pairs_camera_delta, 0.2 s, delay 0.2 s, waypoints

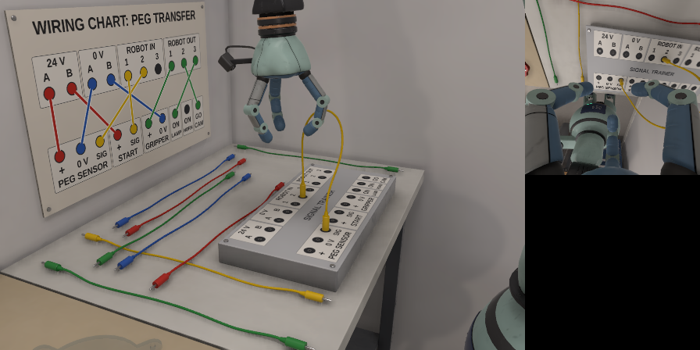R 37 -71 783, 9 94 32, 75 -27 60, 60, tips 0 -39 142, 33 19 140, -33 19 140. Base. Camera 436, -1 -93 -36

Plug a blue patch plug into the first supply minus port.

position x=-111 y=+63 z=+13 rotation rx=-12.6 ry=-7.3 rz=+8.5 grip=-28 thumb thumb_x=+0 thumb_y=+12 thumb_z=-10 index index_x=-14 index_y=-7 index_z=-8 middle middle_x=+13 middle_y=-7 middle_z=-8 | base forward=+0 left=+0 turn_left=+0.0
